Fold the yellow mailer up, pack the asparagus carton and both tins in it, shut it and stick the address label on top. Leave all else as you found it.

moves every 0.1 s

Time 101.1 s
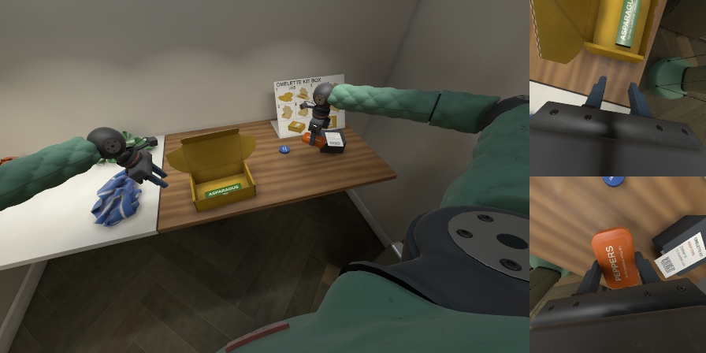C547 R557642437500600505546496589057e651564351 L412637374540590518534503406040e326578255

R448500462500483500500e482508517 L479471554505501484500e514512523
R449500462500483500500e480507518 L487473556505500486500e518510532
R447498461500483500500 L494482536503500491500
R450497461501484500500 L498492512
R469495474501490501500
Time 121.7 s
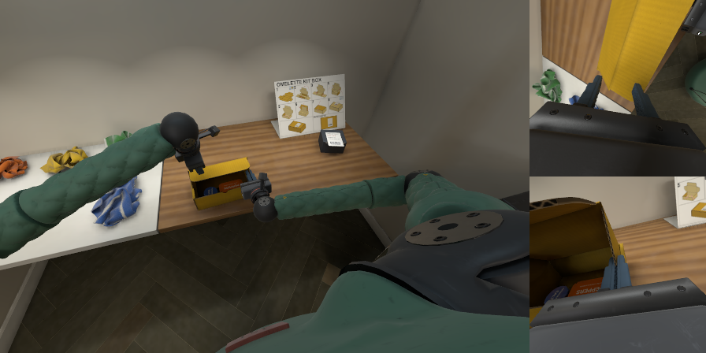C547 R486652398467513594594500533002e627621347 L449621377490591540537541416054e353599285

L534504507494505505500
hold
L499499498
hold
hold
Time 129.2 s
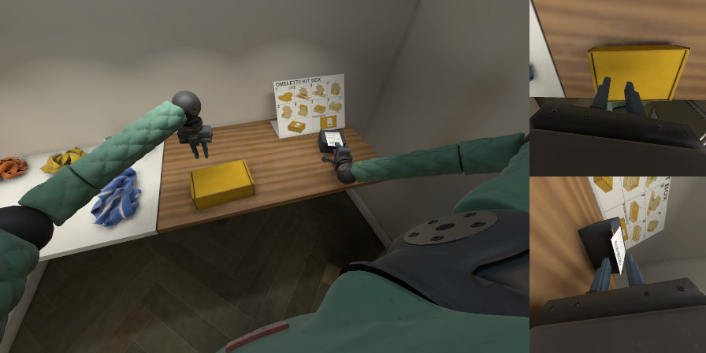C547 R591659448506515599501401515018e665569331 L441634401500600500600500507027e368599298

R501502515
R501498514501500500500
R500498507
hold
hold
R500499498500500500482
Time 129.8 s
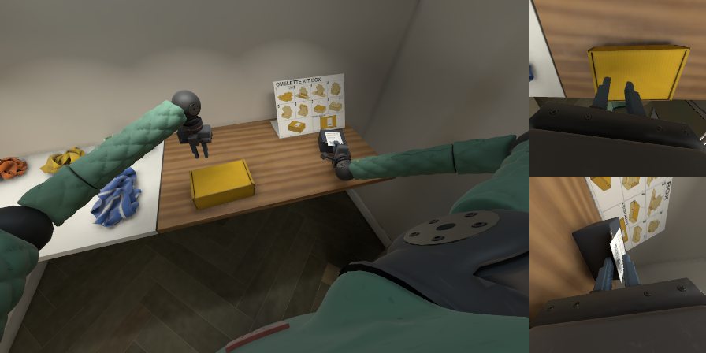C547 R591659453506514599501401514018e663572333 L441634400500600500600500506027e367599298

hold
hold
hold
R500501498
R499497498
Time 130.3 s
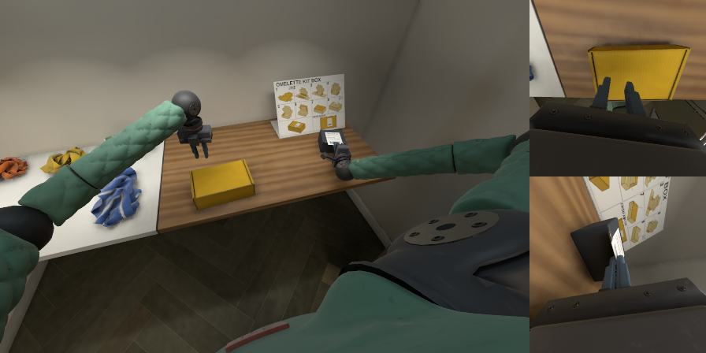C547 R591658453506513599501401513000e663572333 L441634401500600500600500506027e368599299

R499492496
R499481490
R499471484
R499465482
R498468484
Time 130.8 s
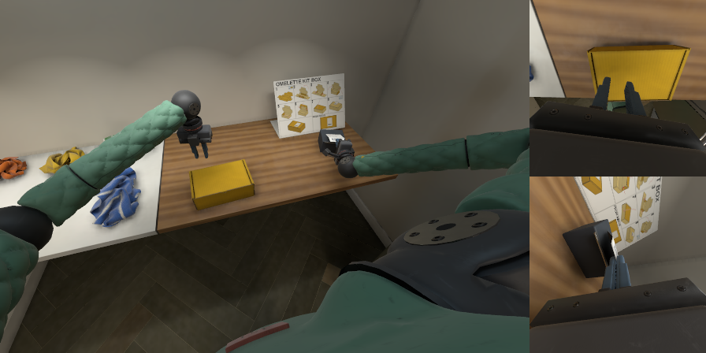C547 R591649448506514599501401514000e666564330 L441634400500600500600500506027e367599298

R499480490
hold
hold
hold
R475497487501498500500
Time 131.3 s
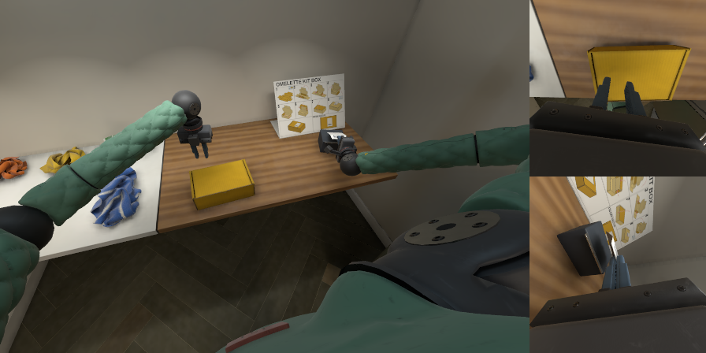C547 R591644446506514599501401514000e668561328 L441634401500600500600500506027e368599298

R451496475501496500500
R438497470500495500500
R439497471500494500500
R439497472500494500500
R440498472500495500500e482531517
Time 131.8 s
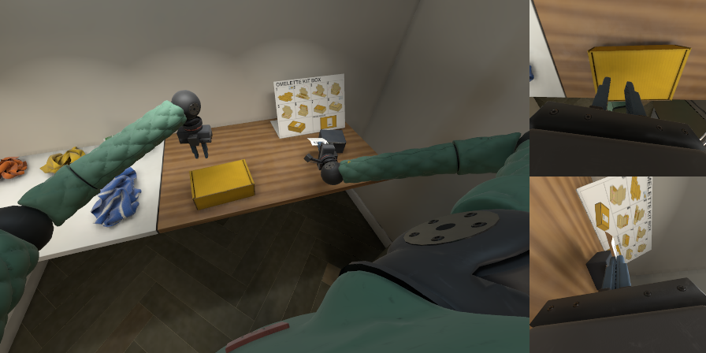C547 R562644433498514599500401514000e663572333 L441634401500600500600500506027e368599298

R440498471501495500500
R440496472501494500500
R440497472500494500500
R439497471500495500500
R439497470501495500500
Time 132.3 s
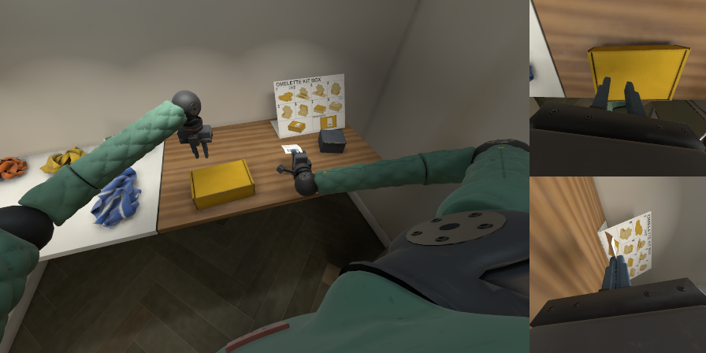C547 R531643419488514598498401514000e652589341 L441634401500600500600500506027e368599298

R439497471501494500500e466538518
R440498471500494500500e464537517
R441498472500495500500e461538516
R440498471500495500500e458539515
R440497471500494500500e456536515
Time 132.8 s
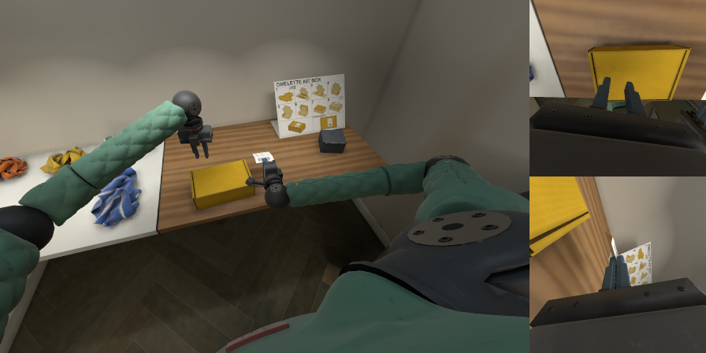C547 R499643404479514597497401513000e634609349 L441634401500600500600500506027e368599298

R440497471500494500500e454535513
R439498470501494500500e450535512 L502500499500499500500
R442499472501495500500e451531510 L512509503500494500500
R447504474500495500500e454528507 L524520507500490500500
R466514483e469521502 L531525509500488501500
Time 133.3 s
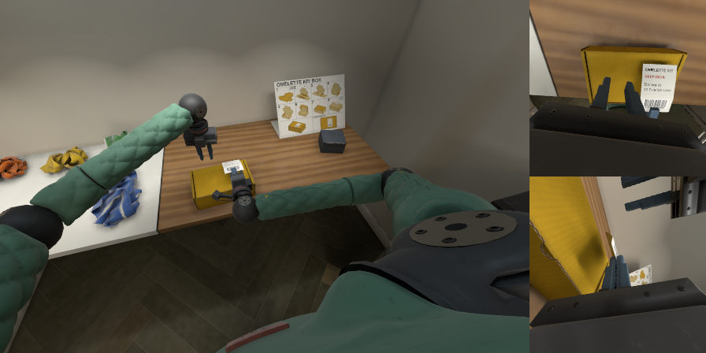C547 R472643392471513595496401513000e610626355 L445637402501600500599500512027e373602301

R484523490500498500500e483516497 L531526509500487501500
R496523496e494510496 L526525507500489500500
R499518497e496506497 L520525505501491500500
R499510498 L511525502501494500500
L504522500
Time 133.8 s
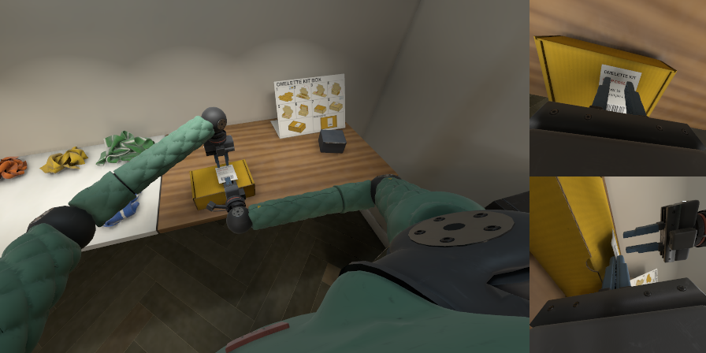C547 R465654388469513594496401513000e606631352 L459653406500600500595501532027e384609304

L499515498
L499508499
L500504499
R500498499500500500513 L501503499
L500503499
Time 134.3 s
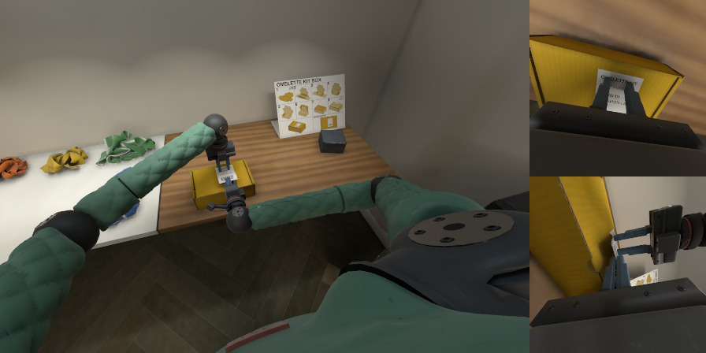C547 R465654389468514594496401513000e606631353 L459658407500600500595500532026e385612304

hold
hold
R500499497
R503497489
R507494479
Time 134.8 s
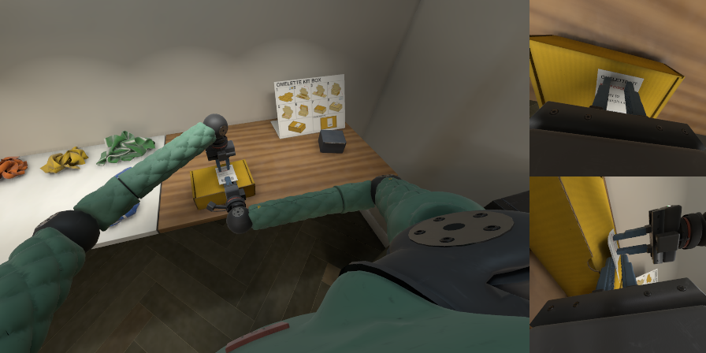C547 R466654387468514594496401513013e606632353 L459658407500600500595500532026e386612304

R513492470499500501500
R520491469497501502516e514499493 L501502498
R533488487492503504500e527485496 L501498498
R544484509487504506529e541469498 L502493494
R551481521484505508500e550458498 L507492480
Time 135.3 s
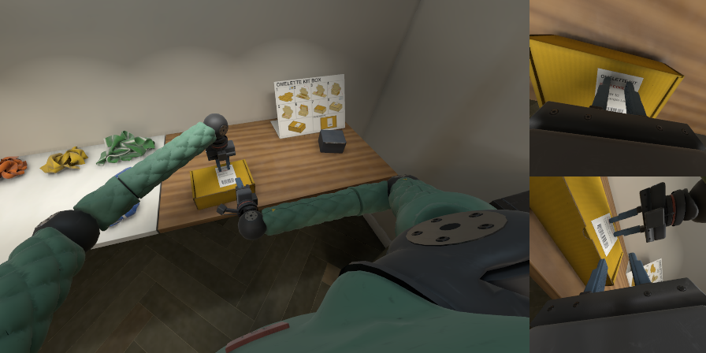C547 R480648380470523593502403524042e620626349 L459657406500600500595500532027e385612304

R551481522483505509514e548453497 L510495468
R550480523483505509500e549447496 L507501472
R550480523482505508514e549442493 L503505485
R549481523483505508500e546439490 L500506496
R547482522484505508500 L499505499
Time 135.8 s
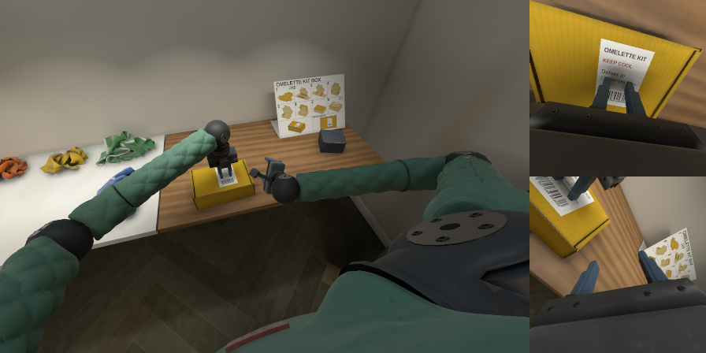C547 R506639392473546584520417552070e645597345 L462658397500600500595500532026e381615300

R529488514490503505500 L499503499
R510495505 L499502499
L499498498
L500493495
L505492481
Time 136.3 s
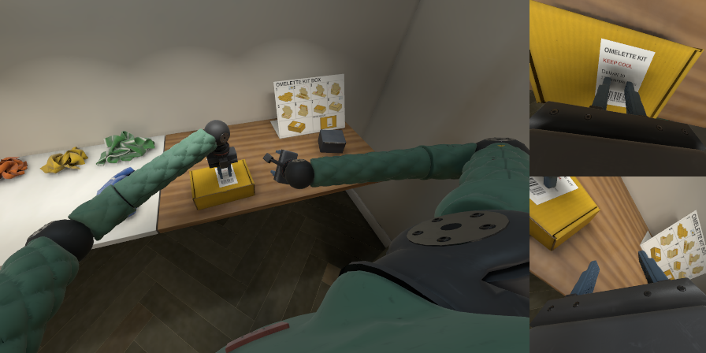C547 R513637396473552581525423559070e652587343 L462658397500600500595500532027e381615299

R500498497 L510495468
L509501472
L504504486
L500506496
L499506499
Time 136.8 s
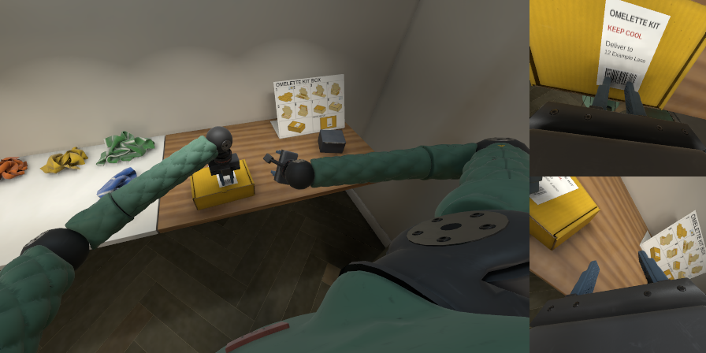C547 R513636396473552581525423558070e652587343 L465659387500600500595500532027e379619296

hold
L499501499500500500503
L495487497500501500503e498492504
L488472494500502500510e490485503
L471464485500506500500
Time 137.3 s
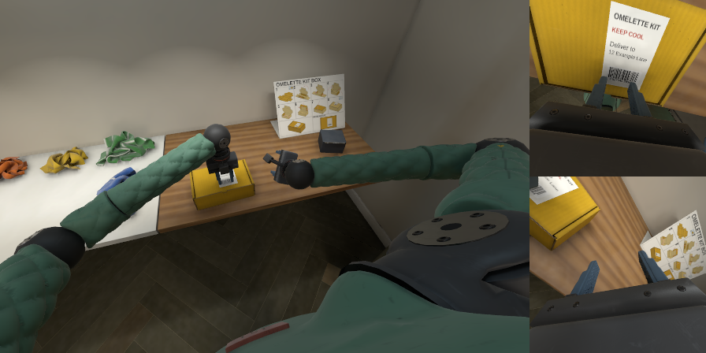C547 R513637396473552581525423558070e652587343 L464656387500600500595500531038e376616295

L456468475500510500510
L445469471500511500500e450468477
L444469471500511500511e449461476
L444469472499511500500e454467472
L448472472499512500510e463478470
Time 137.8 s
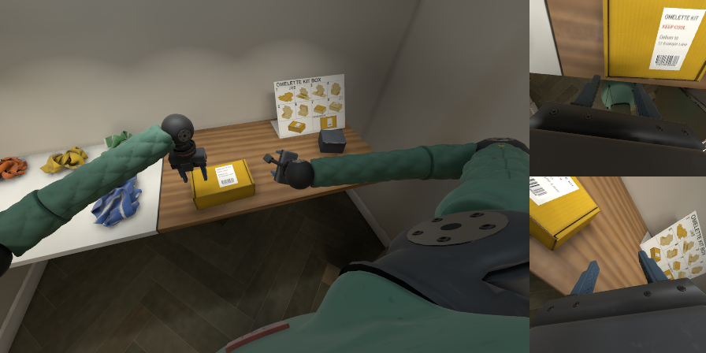C547 R514636396473552581525423558070e653587343 L437638374500600501599500512060e352602282

L447471472499512500500e465480467
L450473474499511500500e469481468
L467482483
L488493493500502500500
hold
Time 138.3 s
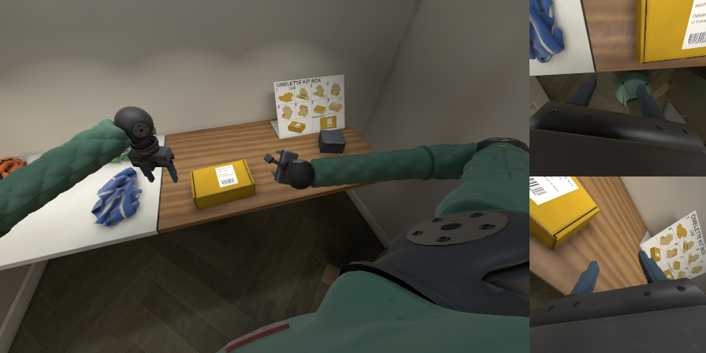C547 R514637397473552581525423558070e653587343 L418628364500600500600500498070e339594269

hold
hold
hold
hold
hold
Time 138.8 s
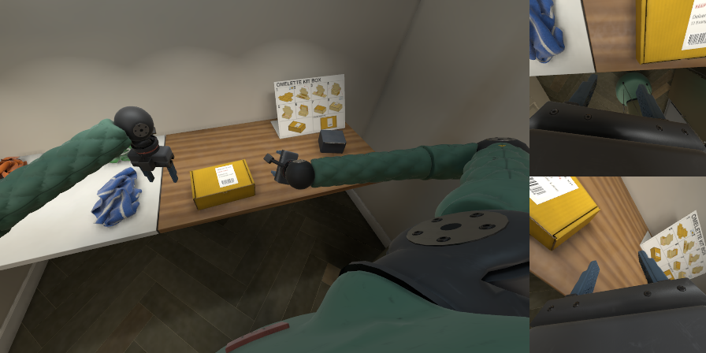C547 R514637396473552581525423558070e653587343 L418628364500600500600500498070e338594268

hold
hold
hold
hold
hold
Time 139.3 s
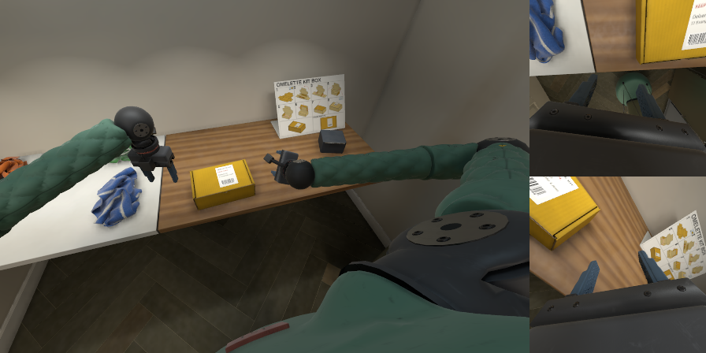C547 R514637396473552581525423558070e653587343 L418628364500600500600500498070e338594268

hold
hold
hold
hold
hold
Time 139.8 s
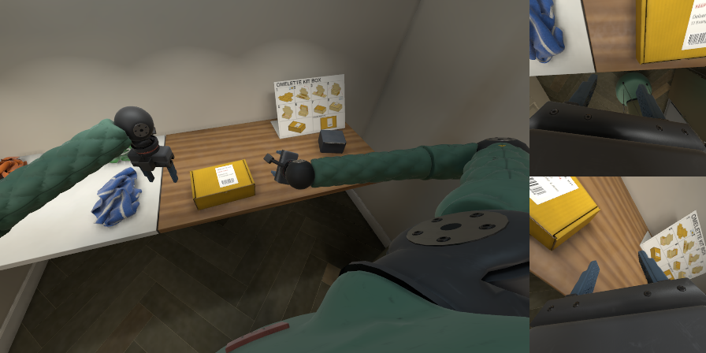C547 R514637396473552581525423558070e653587343 L418628364500600500600500498070e338594268

done
